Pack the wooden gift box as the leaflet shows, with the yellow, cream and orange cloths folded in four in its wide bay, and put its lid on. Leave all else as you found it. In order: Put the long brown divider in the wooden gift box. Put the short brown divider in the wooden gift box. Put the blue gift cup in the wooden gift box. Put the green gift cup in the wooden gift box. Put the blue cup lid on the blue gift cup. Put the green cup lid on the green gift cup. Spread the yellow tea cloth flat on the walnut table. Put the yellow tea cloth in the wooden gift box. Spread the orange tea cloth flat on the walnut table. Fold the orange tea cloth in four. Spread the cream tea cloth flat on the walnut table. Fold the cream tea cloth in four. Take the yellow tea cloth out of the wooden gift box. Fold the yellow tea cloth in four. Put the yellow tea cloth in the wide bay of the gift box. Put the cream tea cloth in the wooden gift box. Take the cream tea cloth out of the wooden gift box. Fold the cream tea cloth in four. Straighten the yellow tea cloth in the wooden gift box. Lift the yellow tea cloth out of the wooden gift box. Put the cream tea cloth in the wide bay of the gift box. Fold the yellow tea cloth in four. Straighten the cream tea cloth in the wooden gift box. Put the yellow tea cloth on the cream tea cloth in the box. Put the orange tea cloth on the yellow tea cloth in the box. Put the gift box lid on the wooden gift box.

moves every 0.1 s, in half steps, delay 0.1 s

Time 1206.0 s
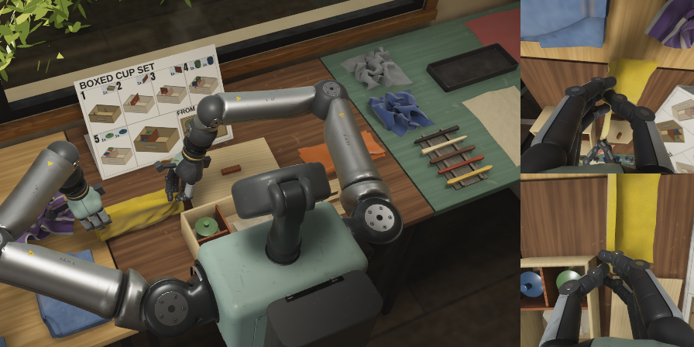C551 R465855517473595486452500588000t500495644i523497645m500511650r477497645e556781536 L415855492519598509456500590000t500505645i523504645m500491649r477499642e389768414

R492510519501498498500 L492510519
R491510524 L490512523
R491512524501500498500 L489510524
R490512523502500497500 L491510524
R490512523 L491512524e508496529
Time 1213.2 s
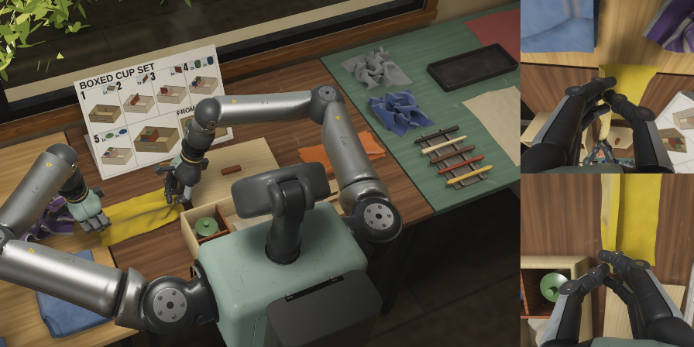C551 R463862520474595485450500587000t500495644i523497645m500511650r477497645e555785536 L414862495519598509456501590000t500505645i523504645m500491649r477499642e389773417

R499502504 L499502504
R499502504 L500500503
L502500501
hold
hold
hold
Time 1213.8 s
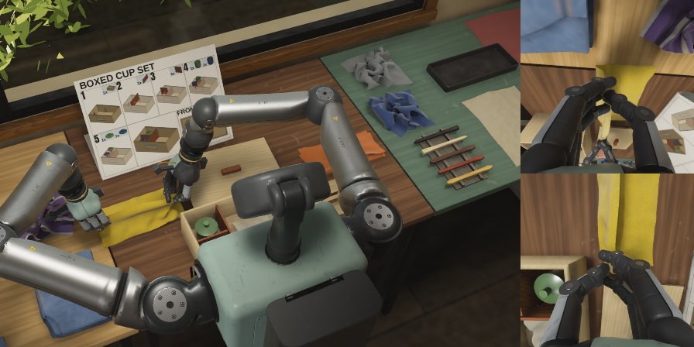C551 R463863521474595485450500586000t500495644i523497645m500511650r477497645e554785536 L413863496519598509456500590000t500505645i523504645m500491649r477499642e389773418

R502500501501500498500 L502500501
R499504504 L499502504
R498506509501502498500 L495506509
R497510513 L494510513
R495512516501502498500 L495512516
R492514519 L494514518
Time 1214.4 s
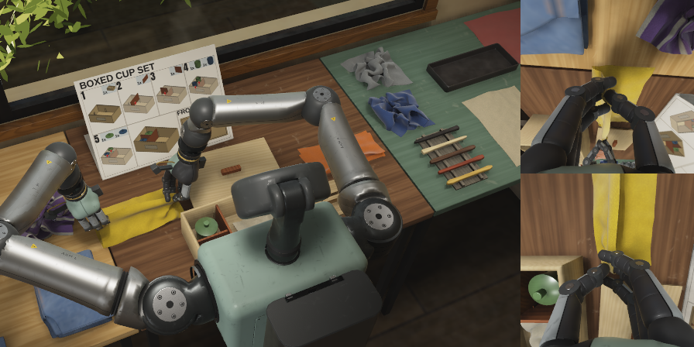C551 R462865524476596486451500587000t500495644i523497645m500511650r477497645e552786535 L412865499519598509457501590000t500505645i523504645m500491649r477499642e389774422

R492516519502500497500 L492514519
R492516519502502497500 L492514519
R492516519502502497500 L491516518500498503500
R492516519 L491516518
R494516518504500498500 L492516519e509500527
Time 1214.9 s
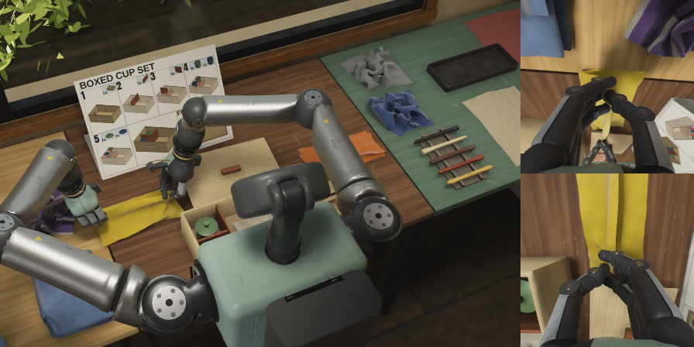C551 R459870529478597488452500588000t500495644i523497645m500511650r477497645e547788533 L409870504518598509456500590000t500505645i523504645m500491649r477499642e390776428

R494516518502500497500 L494516518
R492516519502500497500e473502489 L492514517500500503500
R492516519e477498490 L492516517
R494516518502500497500e476502489 L492516519
R494516518502500497500 L492514519500500503500
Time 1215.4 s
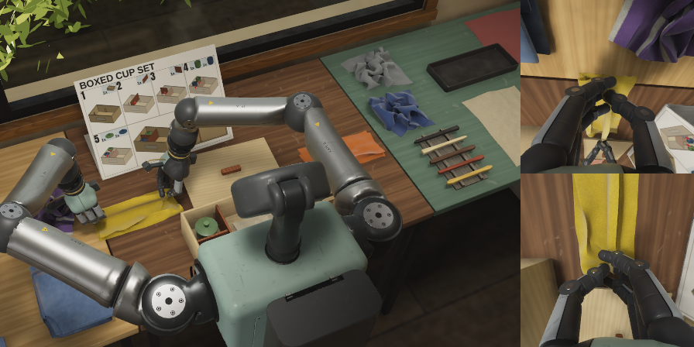C551 R457875535481598490452500587000t500495644i523497645m500511650r477497645e541788531 L407875510517598508456500590000t500505645i523504645m500491649r477499642e393777434

R495514516502500497500 L492512517
R496512515502500497500 L494512513
R497508510 L497510510499500502500
R498506509501500498500 L497506508
R499506507 L499504507
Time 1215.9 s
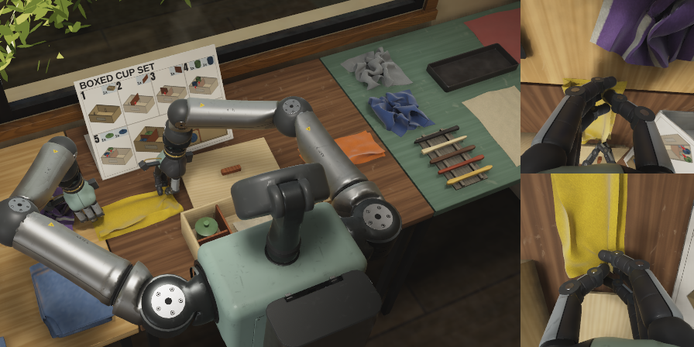C551 R454879540484598491451500587000t500495644i523497645m500511650r477497645e536790528 L404879514516598508456500590000t500505645i523504645m500491649r477499642e394779439

R502504504501500498500 L499504504
R502500501
hold
hold
hold
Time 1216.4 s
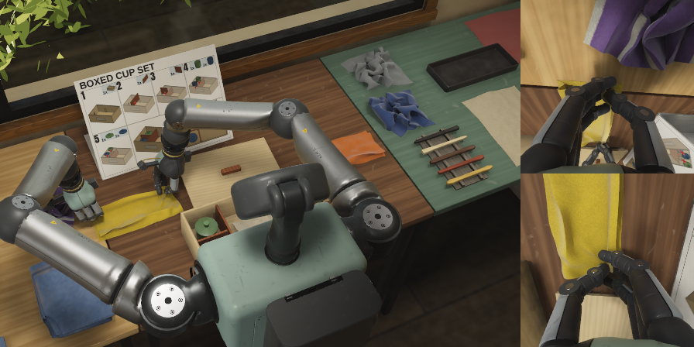C551 R454880541485598491451500587000t500495644i523497645m500511650r477497645e534790528 L404880515516598508456500590000t500505645i523504645m500491649r477499642e395779439

hold
Rt500505497i500502500m500488494r500502500 Lt500505500i500489502m500502497r500492505
Rt500496500i500510502m500497496r500510502 Lt500510500i500485502m500498497r500487506
Rt500487500i500518501m500506496r500517501 Lt500515500i500483502m500494496r500482506
Rt500483501i500521502m500509497r500517501 Lt500518500i500485501m500489497r500487502
Rt500485501r500516501 Lt500512500i500488500m500489500r500491499
Rt500491501 Lt500505500m500493501r500496498
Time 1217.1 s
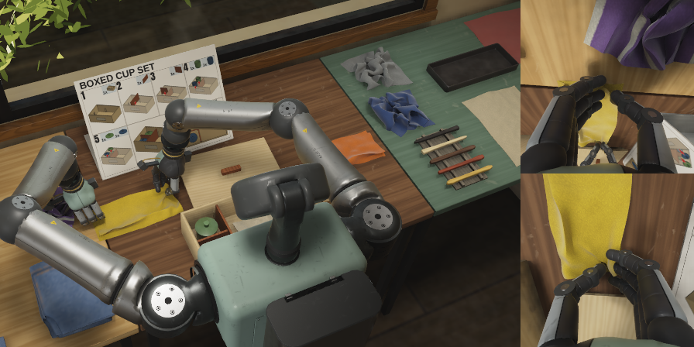C551 R454880541485598492451500587014t500484645i523514646m500516647r477512646e534790528 L404880515516598508456500590017t500519645i523486647m500485645r477482648e395779439

Rt500496500 Li500496500
Lm500499501
hold
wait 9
R503494500 L503492500
R504486501 L500486500
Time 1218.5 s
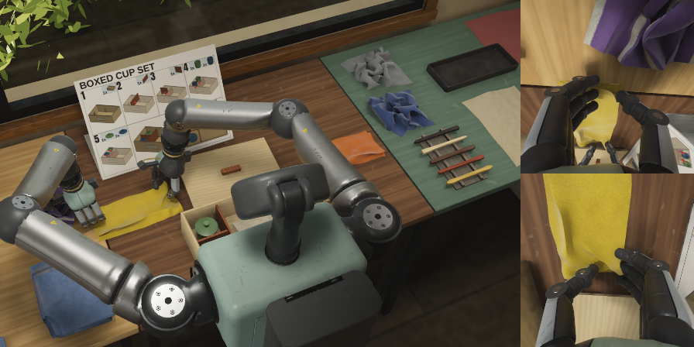C551 R454880541485598491451500587024t500478645i523520647m500520647r477520647e534790528 L404880515516598508456500590025t500522645i523480647m500480647r477480646e395779439

R504478501 L500478500
R504474501 L500472500
R504468501 L501466498499500502500
R504462501 L500460500
R506460499 L501460498500500503500
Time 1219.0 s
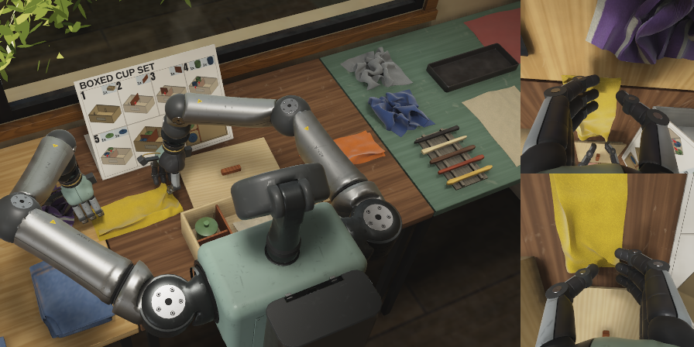C551 R454873541485598492451500587024t500478645i523520647m500520647r477520647e535786528 L403873515515599507456500590025t500522645i523480647m500480647r477480646e395775439

R506462499 L501460498499500504500
R503464500 L501462498
R504470501 L503466500499500502500
R504476498 L501474498499500502500
R504478498 L501478498e507484508
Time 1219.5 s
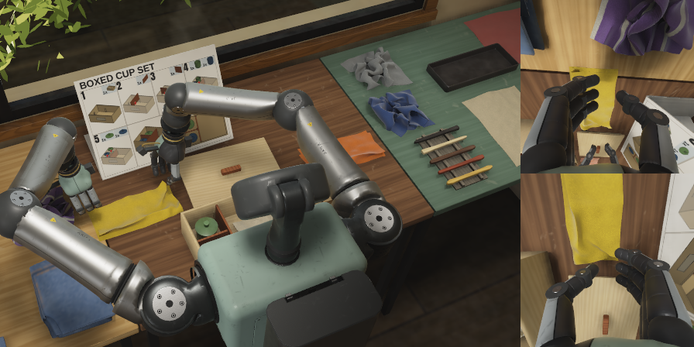C551 R455864542485598492451500587024t500478645i523520647m500520647r477520647e536781527 L403864515513599507456500590025t500522645i523480647m500480647r477480646e396771438

R503482500 L501482498499500502500
R503488500 L504486498
R504494498
hold
hold
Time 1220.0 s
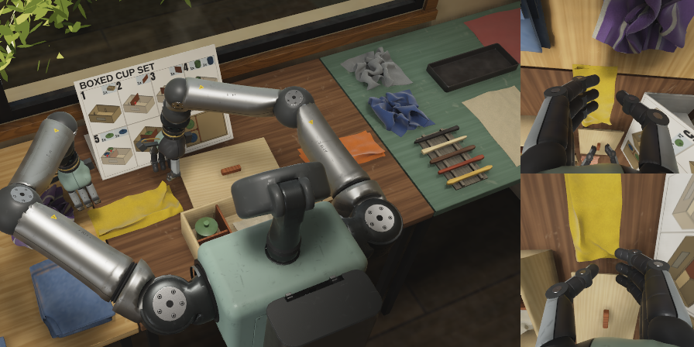C551 R455861542485598491451500587024t500478645i523520647m500520647r477520647e536779527 L403860515512599506456500590025t500522645i523480647m500480647r477480646e397768438

R510486500500498500500e502482497
R517472501500494500500e508466496
R523454503500492500500e512462497
R532442505500488500500e520454498
R547436509500484500500e534446499
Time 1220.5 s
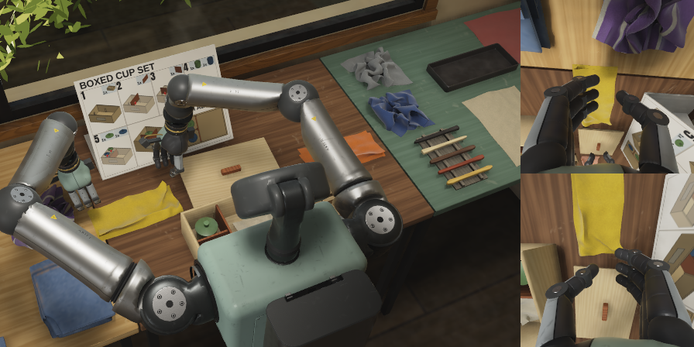C551 R458854542485598491447500585024t500478645i523520647m500520647r477520647e541770527 L403860515513599506456500590025t500522645i523480647m500480647r477480646e397768438

R560436514501482498500e544438496
R574450520501480498500e550444498
R586462527501480498500e560458504
R593472530502480497500
R595476529502478497500
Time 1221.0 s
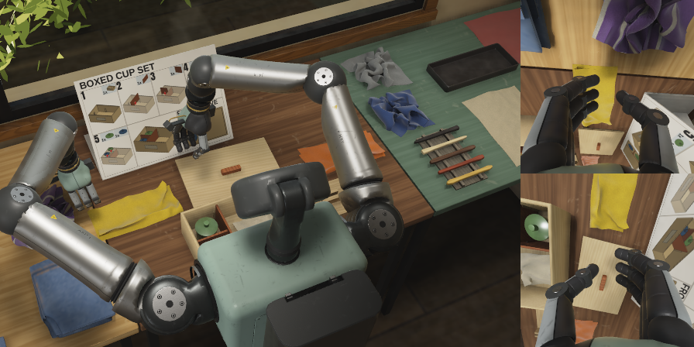C551 R477840548488599490433499574024t500478645i523520647m500520647r477520647e558757528 L403860515513599506456500590025t500522645i523480647m500480647r477480646e397768438

R596476530502478497500
R595476529502480497500e557468492
R593476527502478497500e552458482
R593476527504478495500e551466484
R596480527504480495500e553478488
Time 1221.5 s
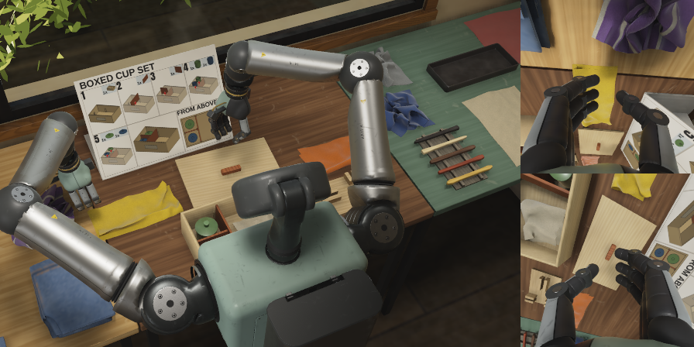C551 R500834555492599490420499560024t500478645i523520647m500520647r477520647e573749527 L403860515513599506456500590025t500522645i523480647m500480647r477480646e397768438

R596486527502480497500e551486490
R597490526504480498500e554490489
R599494522505482497500e558492487
R598498521505482497500e556496488
R598498521505482497500e557498486
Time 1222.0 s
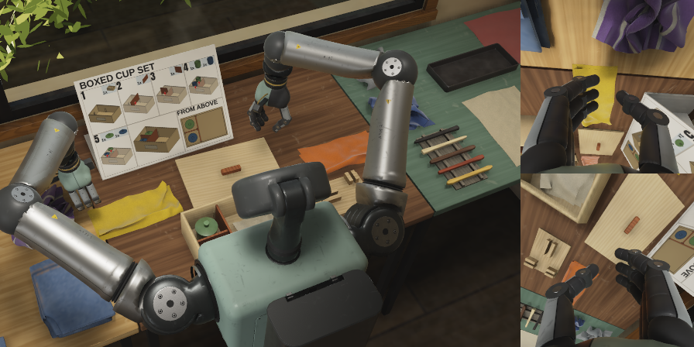C551 R530831563496600493409499543024t500478645i523520647m500520647r477520647e594745522 L403860515512599506456500590025t500522645i523480647m500480647r477480646e397768438

R599498520505482497500
R599498520505482497500
R588500518505484497500
R576500517505486497500
R564498512504488498500
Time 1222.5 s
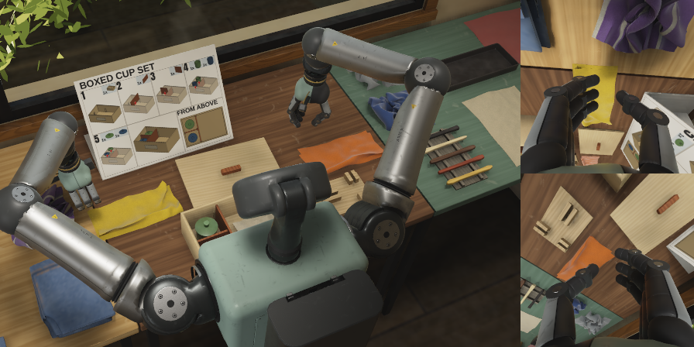C551 R555831569499600497404499527024t500478645i523520647m500520647r477520647e610746518 L403860515512599506456500590025t500522645i523480647m500480647r477480646e397768438

R553498511504490498500
R539498505502492497500
R526498503501494498500
R514498501
hold
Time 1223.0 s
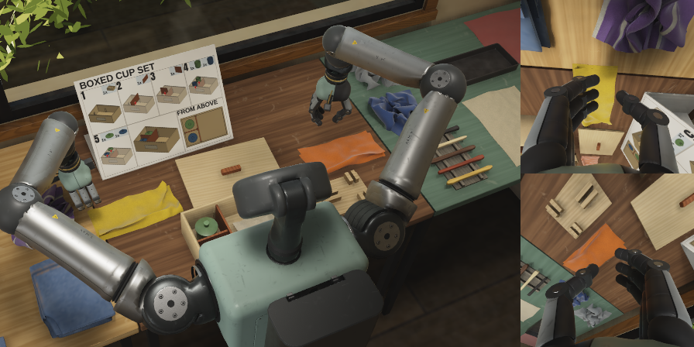C551 R567831571500600499402500519024t500478645i523520647m500520647r477520647e615747516 L403860515512599506456500590025t500522645i523480647m500480647r477480646e397768438

hold
hold
hold
hold
R498498499
R497498498
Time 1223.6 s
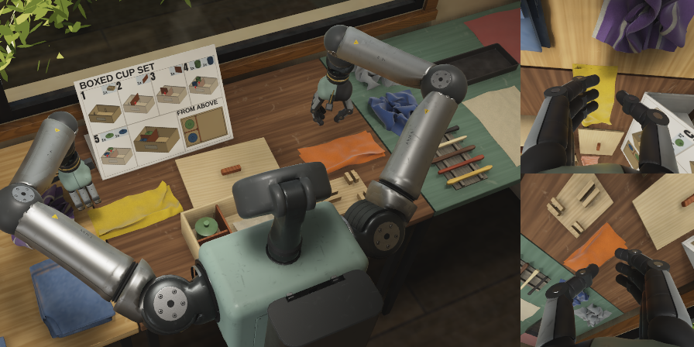C551 R567831571500600500402500519024t500478645i523520647m500520647r477520647e615747516 L403860515512599506456500590025t500522645i523480647m500480647r477480646e397768438

hold
hold
hold
L505486497t500504500i500496500m500496500r500496500
L511472496t500507500i500492500m500493500r500493500
L519458495t500510500i500490500m500490500r500490500
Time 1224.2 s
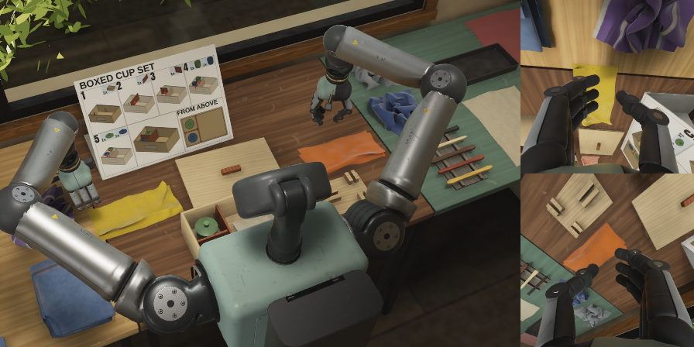C551 R566831571500600499402500519024t500478645i523520647m500520647r477520647e615747516 L404859515512599506456500590027t500523645i523479647m500478647r477478646e397767437

L529448492
L543446491t500505500
L560450489
L574468487499500502500
R501498498 L585486486
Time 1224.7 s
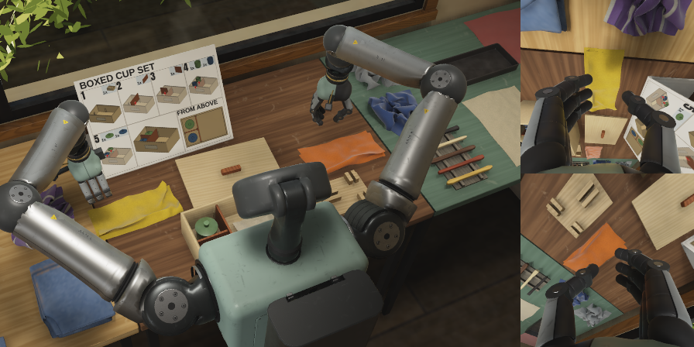C551 R566831571500600500402500519024t500478645i523520647m500520647r477520647e615747516 L415846513512599506456499590044t500532645i523470647m500470647r477469647e398761435

L592494486499502502500e514488518
L592496486e517488524
L592496483497500500500e517492526
L594496485e521492532
L592496486499500502500e524490534
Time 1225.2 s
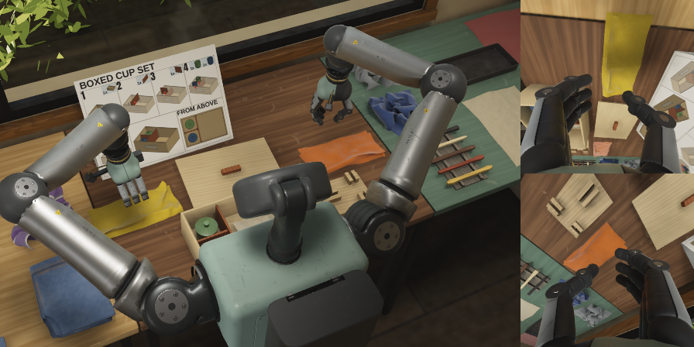C551 R567831571500600499402500519024t500478645i523520647m500520647r477520647e615747516 L440845509510599505456500590045t500532645i523470647m500469647r477469647e402758441

L594496485499500502500e529490538
L594496485499500502500e532490540
L594496485e537490544
L592498483499500502500
L592498483
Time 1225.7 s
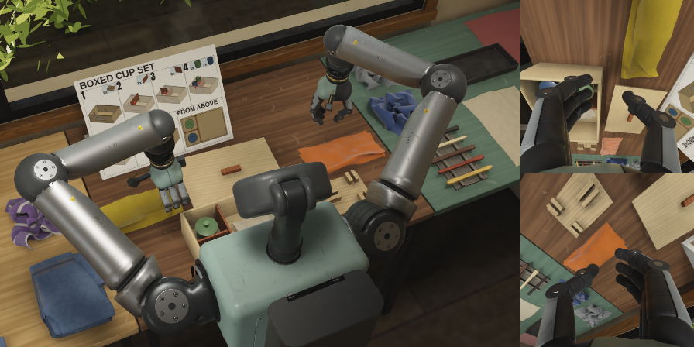C551 R567831571500600500402500519024t500478645i523520647m500520647r477520647e615747516 L463844506507600504456500590045t500532645i523470647m500469647r477469647e409755449

L591496485497500500500
L592496483
L592496483499500502500
L591496485e566488542
L591500488499500502500
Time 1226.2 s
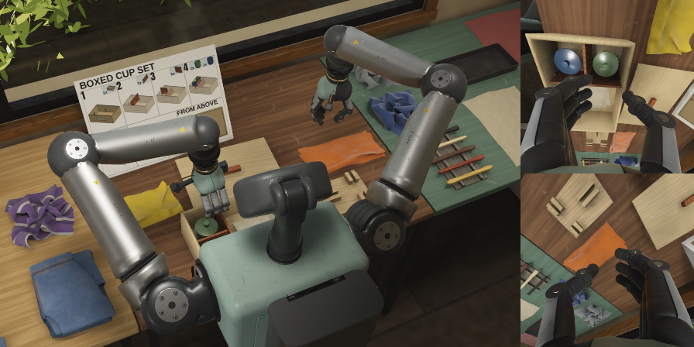C551 R567831571500600499402500519024t500478645i523520647m500520647r477520647e615747516 L491843502505600502456500590045t500532645i523470647m500469647r477469647e428752465

L590506492499502502500
L590514499498502503500
L590518505498500503500
L588522508
L585526508500500503500
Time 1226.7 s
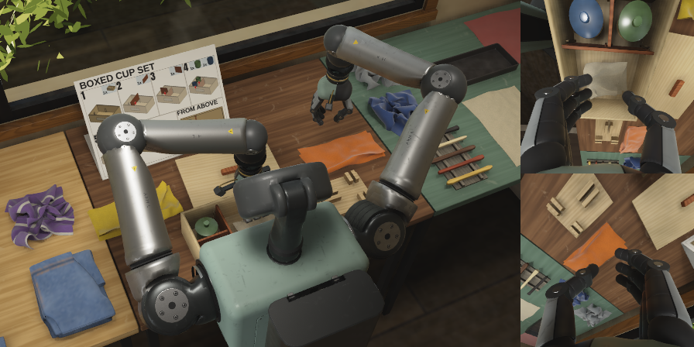C551 R567831571500600500402500519024t500478645i523520647m500520647r477520647e615747516 L514846502502600500456500590045t500532645i523470647m500469647r477469647e446753475

L569536506500500503500
L550548504499500502500e561526523
L527560501500500500500
L508562499
L500554497
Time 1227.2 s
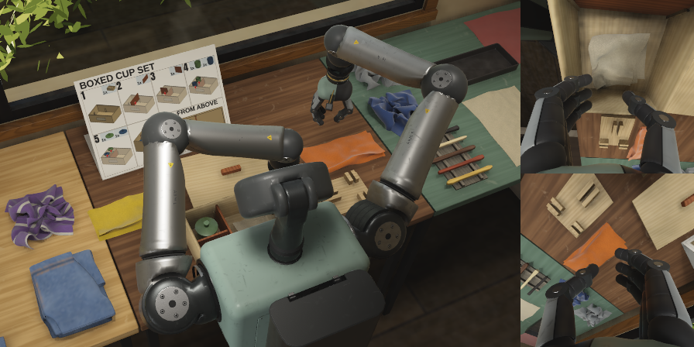C551 R567831571500600500402500519024t500478645i523520647m500520647r477520647e614747516 L531860504500600499456500590045t500532645i523470647m500469647r477469647e465762483

L497546498
L500536497
L500524497
L498512496
hold
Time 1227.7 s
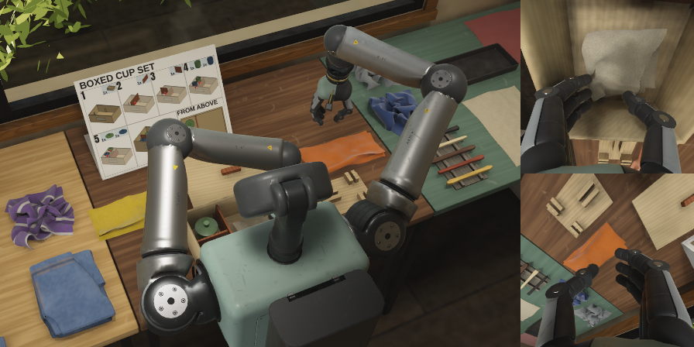C551 R567831571500600500402500519024t500478645i523520647m500520647r477520647e615747516 L531871504500600500456500590045t500532645i523470647m500469647r477469647e466767485

hold
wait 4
L497498498
hold
hold
hold
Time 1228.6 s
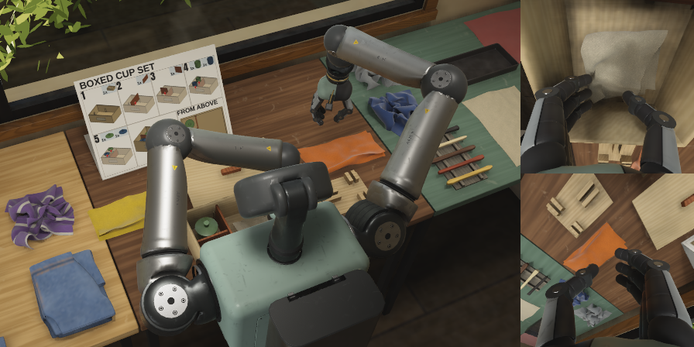C551 R567831571500600499402500519024t500478645i523520647m500520647r477520647e615747516 L531871504500600500456500590045t500532645i523470647m500469647r477469647e465767485

L501506498
L501514498
L503520500
L503524500
L502526497
L501524498
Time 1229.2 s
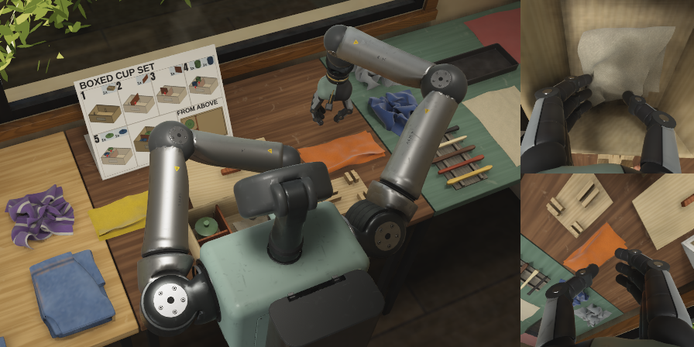C551 R567831571500600499402500519024t500478645i523520647m500520647r477520647e615747516 L531875504500600500456500590045t500532645i523470647m500469647r477469647e467770486

L501518498
L500514497
hold
hold
hold
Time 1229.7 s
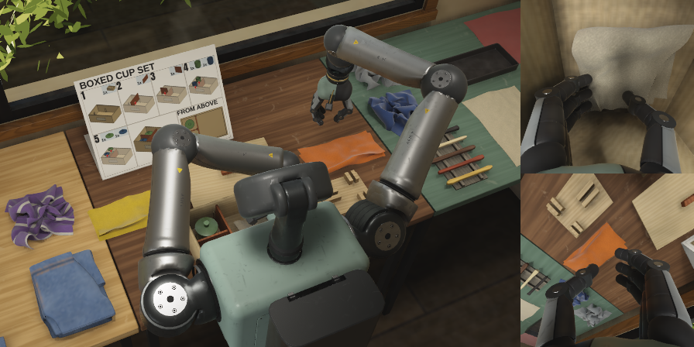C551 R567831571500600499402500519024t500478645i523520647m500520647r477520647e615747516 L532880504500600500456500590045t500532645i523470647m500470646r477469647e468773487

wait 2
L498500499
L498502499
L500504497
L500504497
hold
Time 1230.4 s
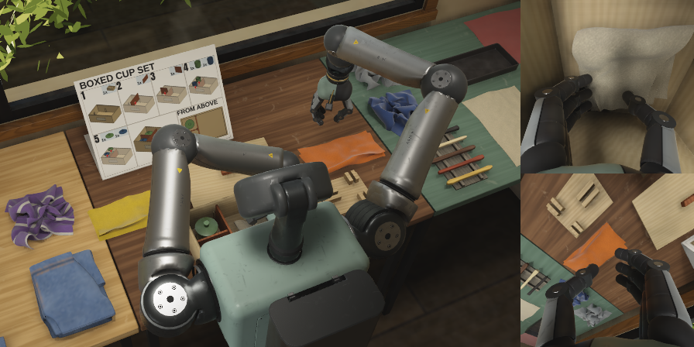C551 R567831571500600500402500519024t500478645i523520647m500520647r477520647e615747516 L532880504500600500456500590044t500532645i523470647m500470646r477469646e468774487

hold
Lt500508501
hold
Lt500508501
Lt500508500
Lt500508500
Lt500508500
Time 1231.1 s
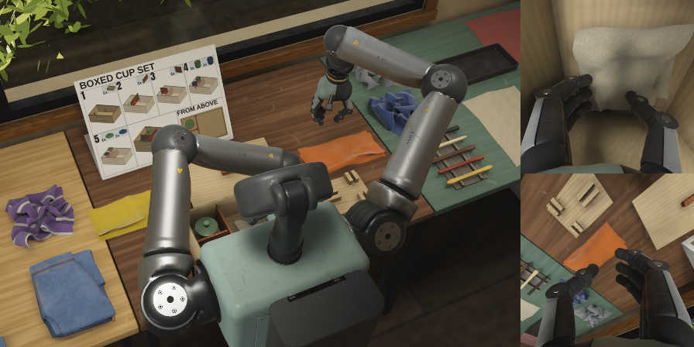C551 R567831571500600500402500519024t500478645i523520647m500520647r477520647e614747516 L532880504500600500456500590050t500538645i523470646m500470646r477469646e468774487

Lt500508500
Lt500508500
Lt500507500
hold
hold
